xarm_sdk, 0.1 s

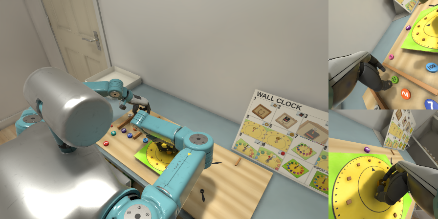R 473 -9 43, 1 0 -100, 51 -86 1, 9, tips 19 30 107, 18 63 109, 7 45 63. L 557 234 81, 0 0 -100, -91 42 0, 21, tips 15 -22 124, 15 -72 126, 6 -44 74. Base. Camera -8 -421 801, 58 52 -62, 64 -77 -4
right.set_servo_cartesian([473.4, -9.1, 42.6, 179.6, -0.1, 30.6])
right.set_gripper_position(82)
right.move_thumb(19.1, 29.5, 106.7)
right.move_index(17.6, 63.0, 108.7)
right.move_middle(6.6, 44.7, 62.8)
left.set_servo_cartesian([556.6, 234.3, 81.2, -179.8, 0.1, -114.6])
left.set_gripper_position(185)
left.move_thumb(15.2, -22.0, 124.0)
left.move_index(15.1, -71.9, 125.8)
left.move_middle(6.5, -43.9, 74.5)
base.move(0.0, 0.0, 0.0)

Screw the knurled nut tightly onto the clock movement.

right.set_servo_cartesian([473.5, -9.1, 42.6, 179.6, -0.2, 36.5])
right.set_gripper_position(0)
right.move_thumb(19.1, 30.5, 106.3)
right.move_index(18.2, 61.9, 108.2)
right.move_middle(6.6, 44.2, 63.5)
left.set_servo_cartesian([556.5, 234.4, 81.1, -179.8, 0.1, -114.6])
left.set_gripper_position(184)
left.move_thumb(14.9, -21.2, 124.2)
left.move_index(15.4, -72.4, 125.3)
left.move_middle(6.5, -44.0, 74.7)
